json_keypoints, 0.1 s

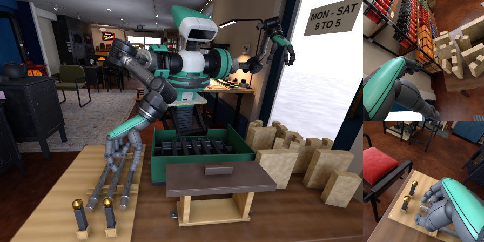R 622 -467 177, 30 -9 -95, -31 -95 -1, 16, tips 15 25 124, 15 69 125, 6 44 74, -10 40 66, -21 39 60. L 352 362 426, 1 1 -100, -100 0 -1, 96, tips 15 12 123, 21 -106 124, 4 -106 125, -13 -107 122, -28 -104 102. Base. Camera 996 -485 455, -84 39 -38, 41 91 4
{"right": {"points": [585.4, -456.0, 291.3, 627.2, -449.2, 177.6, 615.9, -483.8, 177.2], "thumb": [15.1, 24.7, 124.0], "index": [15.0, 68.6, 125.0], "middle": [6.1, 43.6, 74.4], "ring": [-9.9, 40.4, 66.2], "little": [-21.5, 38.9, 60.0]}, "left": {"points": [351.4, 361.6, 545.6, 294.1, 362.0, 425.3, 410.1, 362.5, 425.9], "thumb": [15.0, 12.0, 123.1], "index": [21.1, -105.7, 124.2], "middle": [4.0, -106.2, 125.3], "ring": [-12.6, -106.9, 121.5], "little": [-28.2, -104.4, 102.2]}, "base": [0.0, 0.0, 0.000]}

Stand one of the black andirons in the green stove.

{"right": {"points": [604.4, -491.7, 279.7, 648.5, -485.9, 166.9, 637.6, -520.6, 166.6], "thumb": [14.8, 24.4, 124.0], "index": [14.7, 69.0, 125.1], "middle": [5.8, 43.8, 73.9], "ring": [-10.0, 40.4, 66.3], "little": [-20.8, 38.9, 59.8]}, "left": {"points": [351.6, 361.9, 545.7, 294.2, 362.3, 425.5, 410.2, 362.8, 426.0]}, "base": [-0.1, 0.0, 0.000]}
